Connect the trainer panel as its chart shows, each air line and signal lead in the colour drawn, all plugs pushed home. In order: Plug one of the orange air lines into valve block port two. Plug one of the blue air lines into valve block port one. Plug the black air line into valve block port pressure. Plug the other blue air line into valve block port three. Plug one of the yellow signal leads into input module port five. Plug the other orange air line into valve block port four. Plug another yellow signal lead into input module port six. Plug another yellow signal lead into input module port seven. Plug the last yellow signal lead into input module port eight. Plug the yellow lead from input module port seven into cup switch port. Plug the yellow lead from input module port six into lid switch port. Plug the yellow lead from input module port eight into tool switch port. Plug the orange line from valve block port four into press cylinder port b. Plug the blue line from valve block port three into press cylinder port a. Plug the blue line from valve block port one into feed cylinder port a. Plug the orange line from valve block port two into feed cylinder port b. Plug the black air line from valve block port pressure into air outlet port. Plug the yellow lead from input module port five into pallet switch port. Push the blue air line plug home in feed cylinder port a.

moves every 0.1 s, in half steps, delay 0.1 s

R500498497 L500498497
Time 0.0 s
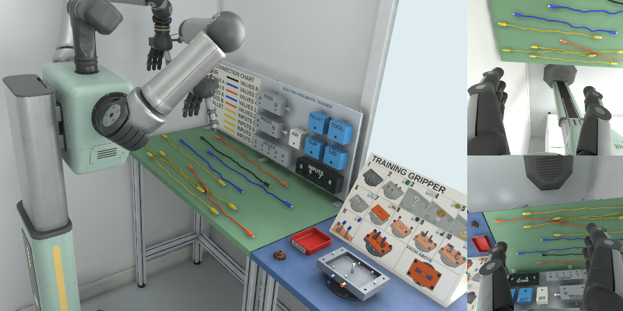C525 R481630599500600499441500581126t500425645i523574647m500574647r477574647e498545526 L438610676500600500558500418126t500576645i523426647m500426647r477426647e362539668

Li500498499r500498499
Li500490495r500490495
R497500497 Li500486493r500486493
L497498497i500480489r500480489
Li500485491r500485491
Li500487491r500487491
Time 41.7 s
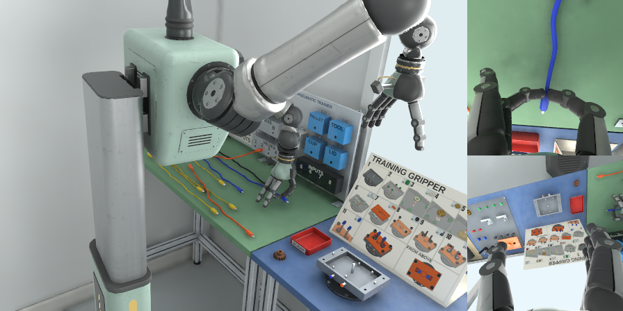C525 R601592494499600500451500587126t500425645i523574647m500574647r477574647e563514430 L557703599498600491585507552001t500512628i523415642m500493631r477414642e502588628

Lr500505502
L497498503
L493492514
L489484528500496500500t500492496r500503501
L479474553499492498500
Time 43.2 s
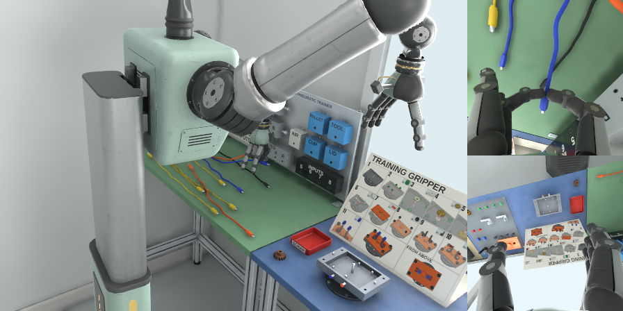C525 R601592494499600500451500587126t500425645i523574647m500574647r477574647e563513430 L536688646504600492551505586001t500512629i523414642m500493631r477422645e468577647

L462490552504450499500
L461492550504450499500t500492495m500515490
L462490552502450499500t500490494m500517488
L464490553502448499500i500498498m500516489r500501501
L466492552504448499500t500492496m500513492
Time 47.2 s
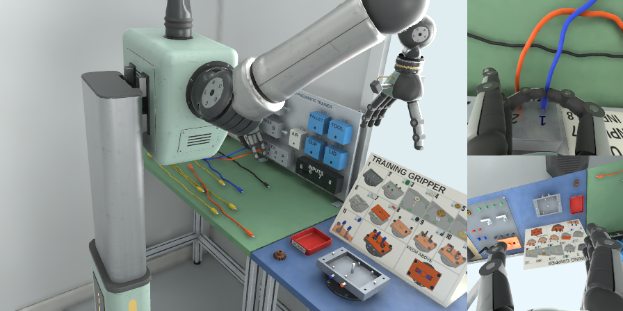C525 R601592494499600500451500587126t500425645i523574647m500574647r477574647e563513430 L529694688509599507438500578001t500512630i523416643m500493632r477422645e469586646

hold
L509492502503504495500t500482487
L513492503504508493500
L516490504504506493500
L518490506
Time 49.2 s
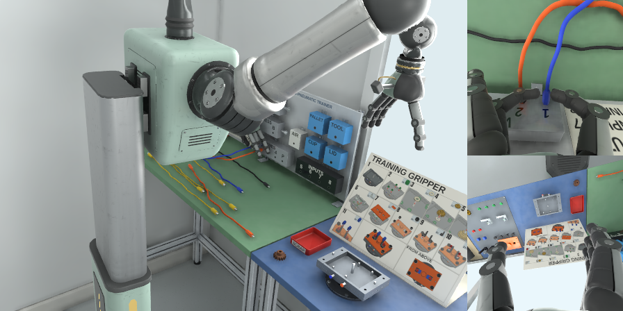C525 R601592494499600500451500587126t500425645i523574647m500574647r477574647e563513430 L530690688513599509441500581019t500519630i523402633m500482630r477401632e463583648

L475456461500512500500t500501499m500500501r500496497
L469466438498520501500m500501500
L465480416497530503500t500499500m500501500
L473488414497538503500
L485492421496542501500
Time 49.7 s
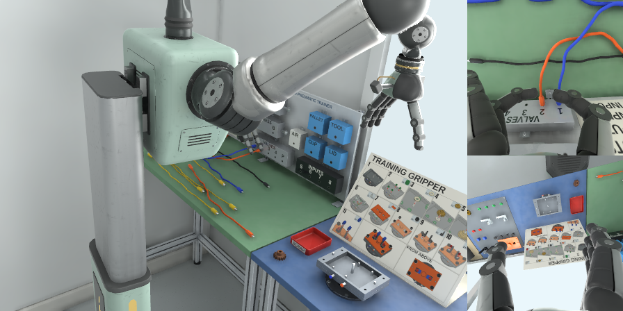C525 R601592494499600500451500587126t500425645i523574647m500574647r477574647e563513430 L522683671513599505461500592020t500520629i523397629m500482631r477398629e449576650

L502498437497546503500
L518502452499550502500
L528502459497552503500
L529502461497552503500
L528502464499552502500e551496497
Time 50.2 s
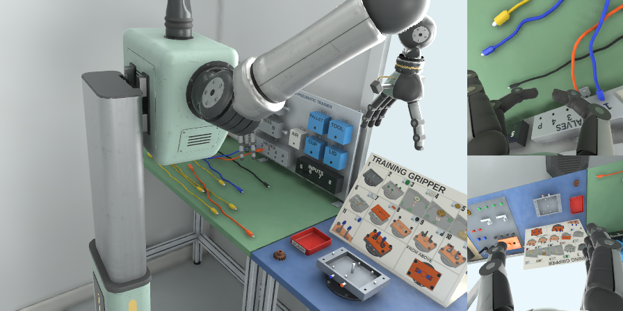C525 R601592494499600500451500587126t500425645i523574647m500574647r477574647e563513430 L527683657511599497508502600020t500520629i523397629m500482631r477397629e454576650

L527502462499552502500e552494494
L529502461499552502500e554496492
L529504461499552502500
L526510466499552504500
L525516469499552504500
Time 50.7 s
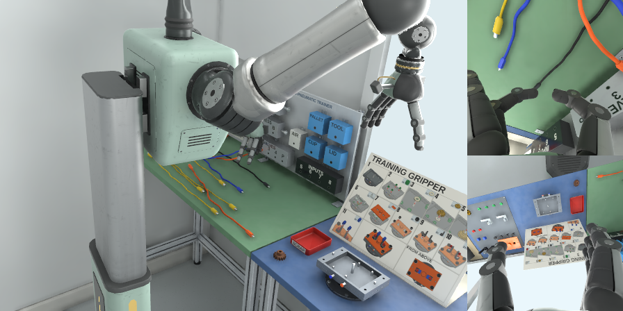C525 R601592494499600500451500587126t500425645i523574647m500574647r477574647e563514430 L535685648505600491555504583020t500520629i523397629m500482631r477397629e467575648

L521528472499552504500
L518536475499548502500
L521544476501538502500
L522550480501530502500
L516542483500520500500
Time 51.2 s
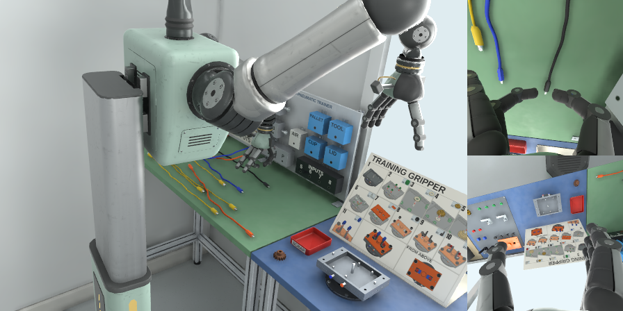C525 R601592494499600500451500587126t500425645i523574647m500574647r477574647e563514430 L542698640497599490585508552020t500520629i523397629m500482631r477397629e482580642

L512528491502508499500
L505512495502502499500
hold
hold
L498498501
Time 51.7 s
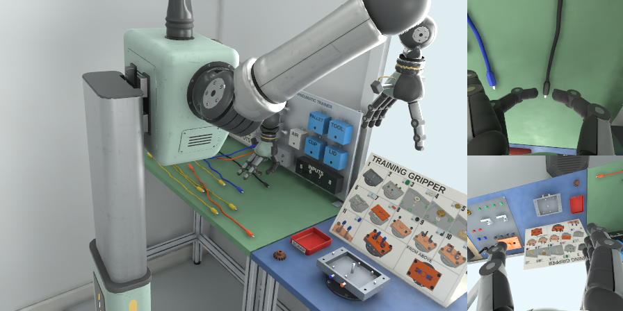C525 R601592494499600500451500587126t500425645i523574647m500574647r477574647e563514430 L543700640497600491586507551020t500520629i523397629m500482631r477397629e485583640

L498500501
L499512496
L502526493500502500500
L503534495
L501532496
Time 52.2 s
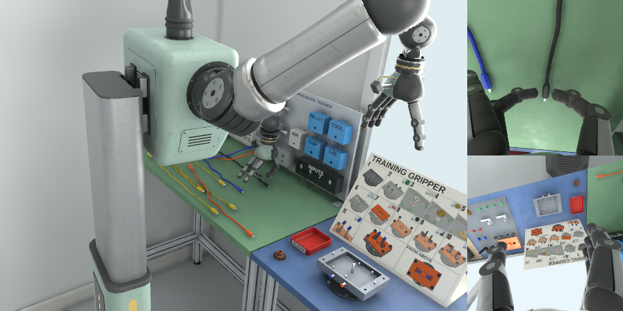C525 R601592494499600500451500587126t500425645i523574647m500574647r477574647e563514430 L544706639497600491586507550020t500520629i523397629m500482631r477397629e487586638

L499528496
L498522499
L498516499
L498512499
hold
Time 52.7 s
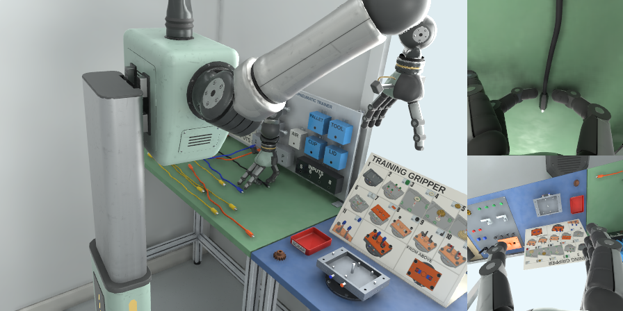C525 R601592494499600500451500587126t500425645i523574647m500574647r477574647e563514430 L544711639498600491586506550019t500519627i523397629m500482631r477397629e489590636

L495506497
Lt500502502
Lt500502503
Lt500501502m500502500
Lt500497502m500505500
hold
Lm500505500
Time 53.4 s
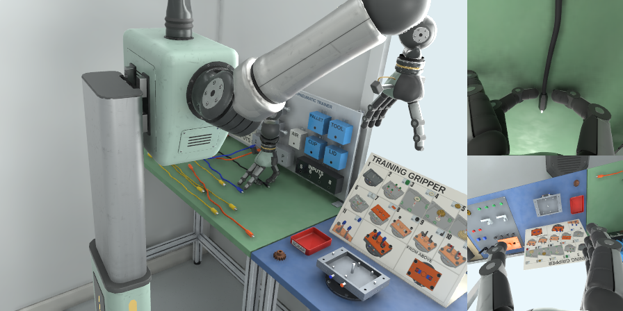C525 R601592494499600500451500587126t500425645i523574647m500574647r477574647e563514430 L545711639498600491586506550015t500518627i523397629m500485630r477397629e489590636

Lt500498501m500505500
Lt500498501m500505500
Lm500505500
Lt500500502m500500501
Lt500497499i500501501m500508495r500501501
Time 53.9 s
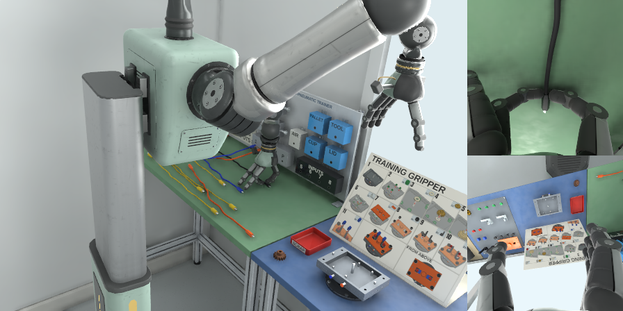C525 R601592494499600500451500587126t500425645i523574647m500574647r477574647e563514430 L545711639498600491586506550007t500515628i523397629m500490630r477397629e489590636

Lt500491495i500504504m500517489r500504504
Lt500486491i500507506m500523482r500507506
Lt500487494i500507506m500520486r500507506
Li500507505m500519487r500507505
Li500506504m500520486r500506504
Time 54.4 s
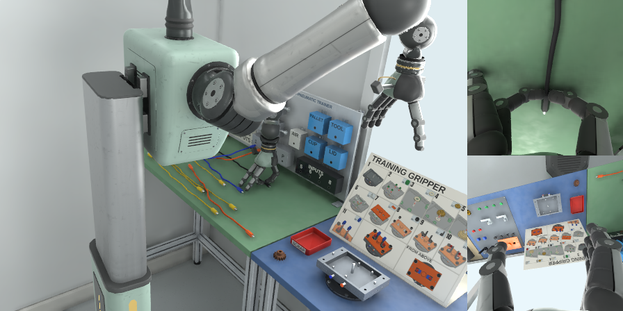C525 R601592494499600500451500587126t500425645i523574647m500574647r477574647e563514430 L544711639498600491586506550003t500514626i523404635m500492629r477405636e489590636

L493500498t500487494i500505504m500521486r500504503
L495486497t500486493i500507505m500522485r500506504
L496470499m500523483r500506504
L498458499t500486492m500522484r500503502
L498460499t500489495i500504503m500517489r500504502e498472507
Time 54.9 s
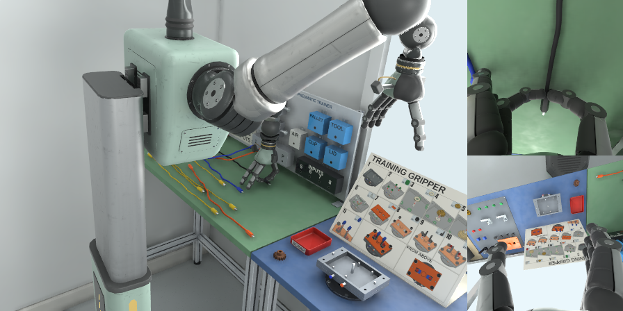C525 R601592494499600500451500587126t500425645i523574647m500574647r477574647e563514430 L544705639498600491586507550001t500512628i523411640m500493630r477413641e487587638

L498474499t500493497i500505503m500512493
L498490499i500503502m500513492
Lt500492496i500500499r500503502
Li500499499r500503502
Li500500499r500503501
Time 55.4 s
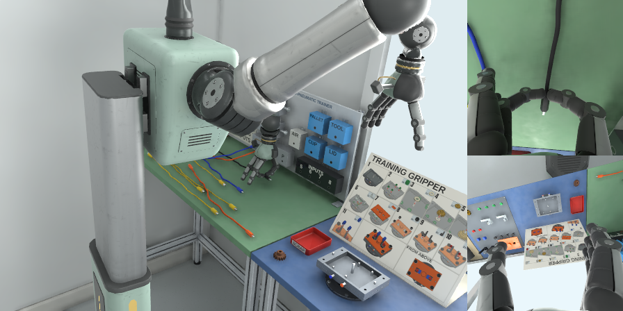C525 R601592494499600500451500587126t500425645i523574647m500574647r477574647e563513430 L544703639497600491586507550001t500512629i523415642m500493631r477417644e487584639

Li500504502r500500499
Li500505502r500500499
L496498499i500506503r500502501
hold
hold
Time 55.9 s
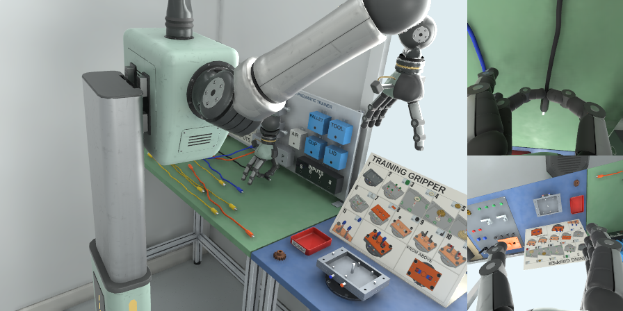C525 R601592494499600500451500587126t500425645i523574647m500574647r477574647e563513430 L544703639497600491586507550001t500512629i523421645m500493631r477420645e487584639

hold
L493492496500492500500
L485484490500482500500
L473472484501468498500
L468464480501456498500
L469462483501450498500
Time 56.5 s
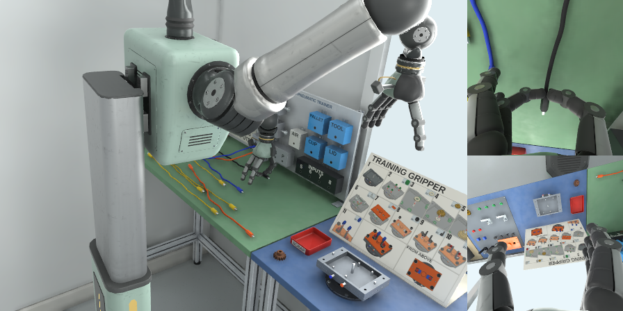C525 R601592494499600500451500587126t500425645i523574647m500574647r477574647e563513430 L540699636500600491576506565001t500512629i523422645m500493631r477421645e478582644

L479462491502448499500t500491495i500501500m500516490r500501500
L492464502502446499500t500489493m500518487
L505468511502446499500t500488492m500520485
L511472518502448499500t500486491m500522483
L511474518502448499500t500485490m500524481
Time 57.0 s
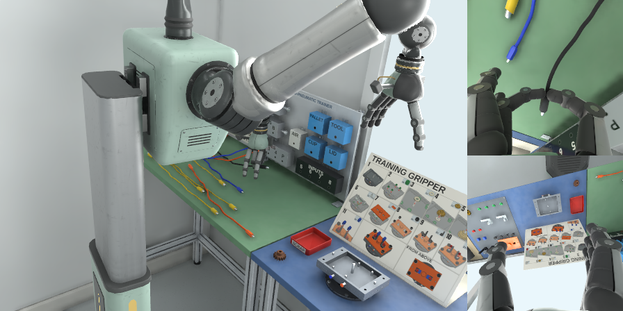C525 R601592494499600500451500587126t500425645i523574647m500574647r477574647e563513430 L538689637505600494534504594001t500512629i523423645m500494631r477422645e470580647

L513478519502448499500t500488492i500501501m500520485r500501501e504494499
L516486521502448499500t500491495i500503501m500515490r500503501e514496496
L521494523502448501500i500502501m500516490r500502501
L523502523502446501500t500492496m500513492r500501500
L527512522502448499500i500499500r500499499
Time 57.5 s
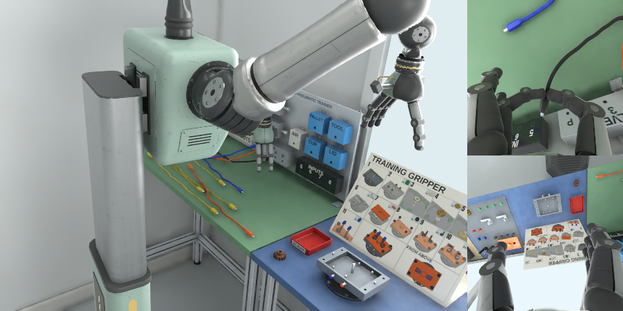C525 R601592494499600500451500587126t500425645i523574647m500574647r477574647e563513430 L543686644507600499479502598000t500512629i523425646m500494631r477424646e472580646

L525524522502450499500i500498499m500514491
L525534518502452501500t500492495
L523538517504456501500
L518532512504468499500t500491495m500515490r500499500
L510520508502480499500t500492495m500514491
